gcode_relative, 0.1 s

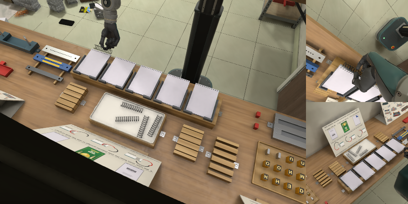R 354 -421 65, 92 4 -39, -39 4 -92, 2, tips 18 33 107, 18 57 109, 6 43 69, -10 41 61, -22 40 56. Base. Camera 935 83 817, -46 -18 -87, -38 93 1

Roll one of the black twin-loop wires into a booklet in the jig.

G91 G1 X1.7 Y0.2 Z-4.4 A0.1 B0.8 C0.2 S0.3
